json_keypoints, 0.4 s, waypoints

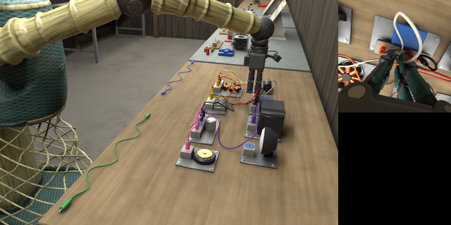R 986 -12 69, 0 0 -100, -22 -98 0, 12. Base. Camera 755 -1140 501, -8 89 -44, 100 10 0
{"arm": {"points": [985.7, -11.8, 188.7, 989.7, 3.1, 68.6, 982.7, -27.7, 68.7]}, "base": [0.0, 0.0, 0.000]}

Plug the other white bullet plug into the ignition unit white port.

{"arm": {"points": [965.9, -16.8, 188.4, 968.4, -7.4, 68.4, 964.1, -27.0, 68.4]}, "base": [-0.1, 0.0, 0.001]}
